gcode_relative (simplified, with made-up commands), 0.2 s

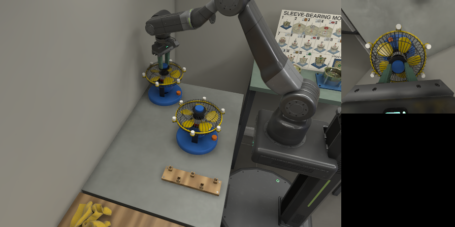R 658 -199 201, 0 0 -100, 41 91 0, 35. Base. Camera 287 779 862, 24 -68 -69, -95 -31 -2

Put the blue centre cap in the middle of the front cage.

G91 G1 X0.0 Y0.0 Z0.0 A0.0 B0.0 C0.0 S45.8
